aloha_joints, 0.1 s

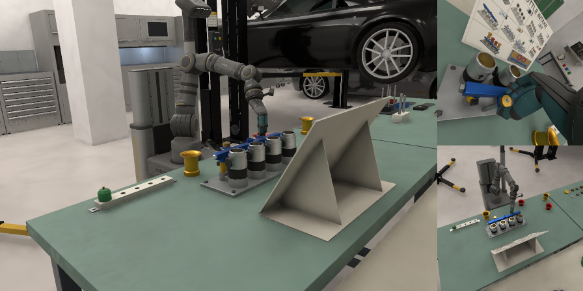R joints 60 -18 66 112 -13 51 53, 452 31 124, -1 0 -100, 78 -62 -1, 31, tips 13 17 105, 18 61 106, 4 62 106. Torso joints 429. Base. Camera 1188 -921 419, -68 68 -28, 71 70 -4
[1.045, -0.308, 1.146, 1.949, -0.225, 0.882, 0.924, 0.39, 0.013, 0.017, 0.105, 0.018, 0.061, 0.106, 0.004, 0.062, 0.106, 0.429, 0.000, 0.000, 0.000]

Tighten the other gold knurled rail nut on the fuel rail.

[0.588, -0.264, 0.585, 2.066, 0.140, 0.653, 0.012, 0.39, 0.013, 0.017, 0.105, 0.018, 0.061, 0.106, 0.004, 0.062, 0.106, 0.430, 0.000, 0.000, 0.000]
